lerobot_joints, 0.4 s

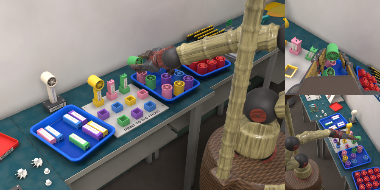R joints -34 -64 96 86 -81 26 56, 552 210 950, 87 7 -48, 36 -75 55, 47. Torso joints 45. Base. Camera -565 781 1660, 72 -38 -58, -47 -88 -1
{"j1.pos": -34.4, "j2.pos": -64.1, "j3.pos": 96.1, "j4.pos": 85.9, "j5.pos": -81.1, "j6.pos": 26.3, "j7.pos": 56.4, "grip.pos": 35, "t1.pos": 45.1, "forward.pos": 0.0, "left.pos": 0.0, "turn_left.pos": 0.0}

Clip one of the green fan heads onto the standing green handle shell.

{"j1.pos": -37.2, "j2.pos": -62.3, "j3.pos": 96.1, "j4.pos": 89.4, "j5.pos": -109.9, "j6.pos": 26.5, "j7.pos": 110.9, "grip.pos": 28, "t1.pos": 48.0, "forward.pos": 0.1, "left.pos": 0.0, "turn_left.pos": 0.0}
